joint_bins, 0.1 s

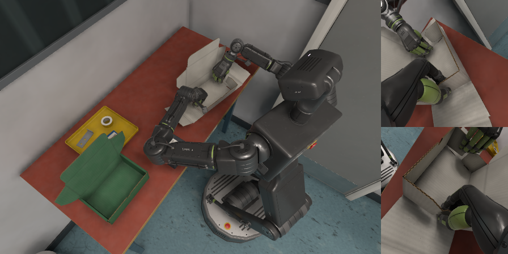R joints 51 30 -42 77 76 -88 -67, 525 -165 899, 9 -12 -99, -10 99 -13, 0, tips 15 39 124, 21 52 125, 3 51 125, -12 49 121, -27 48 109. L joints 68 42 -79 106 80 -53 -24, 454 60 928, 15 1 -99, -14 99 -1, 0, tips 15 -39 124, 19 -51 125, 5 -52 124, -12 -45 121, -28 -49 109. Torso joints 456. Base. Camera -99 580 1969, 39 -33 -86, -61 -79 3

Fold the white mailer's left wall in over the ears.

122 132 132 136 129 135 126 0 128 128 128 128 128 128 128 128 128 128 128 128 128 128 128 127 125 128 121 132 126 123 0 128 128 128 128 128 128 128 128 128 128 128 128 128 128 128 128 128 128 128
